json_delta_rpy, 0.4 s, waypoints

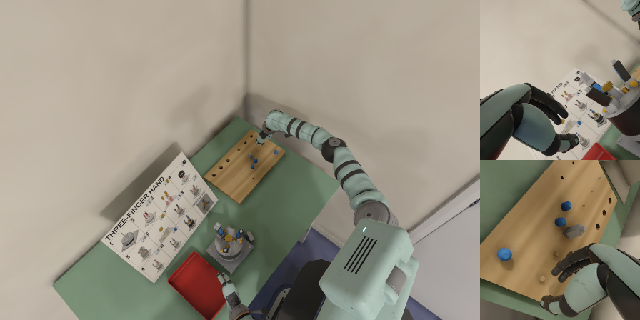R 577 -544 876, 8 -55 -83, 46 76 -46, 30, tips 13 18 104, 20 61 106, 5 61 105. L 379 93 955, 62 -32 -72, -64 32 -70, 24, tips 13 -21 104, 18 -58 105, 4 -58 105. Base. Camera 196 250 2086, 30 -44 -85, -84 -54 -1

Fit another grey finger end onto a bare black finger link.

{"right": {"position": {"x": -1.5, "y": -4.1, "z": 5.0}, "rotation": {"roll": 11.4, "pitch": 1.6, "yaw": -25.7}, "thumb": {"thumb_x": 0.2, "thumb_y": 0.1, "thumb_z": 0.0}, "index": {"index_x": 0.0, "index_y": 0.1, "index_z": 0.0}, "middle": {"middle_x": 0.0, "middle_y": 0.1, "middle_z": 0.0}}, "left": {"position": {"x": 0.0, "y": -0.2, "z": 0.0}, "rotation": {"roll": -0.1, "pitch": 0.0, "yaw": 0.0}, "thumb": {"thumb_x": 0.4, "thumb_y": 0.1, "thumb_z": -0.3}, "index": {"index_x": -0.1, "index_y": 0.2, "index_z": 0.8}, "middle": {"middle_x": 0.0, "middle_y": -0.1, "middle_z": 0.1}}, "base": {"forward": 0.1, "left": 0.0, "turn_left": 0.0}}
